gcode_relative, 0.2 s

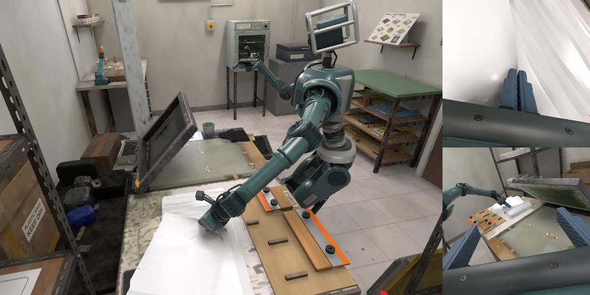R 467 -229 375, 7 100 -7, 100 -7 -5, 110. L 384 671 30, 61 -28 -74, -29 -95 12, 2. Base. Camera 88 1324 701, 28 -84 -47, -95 -31 -2

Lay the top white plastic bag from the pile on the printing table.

T2 G91 G1 X0.2 Y-0.1 Z15.3 A0.0 B0.0 C0.0 S3.7
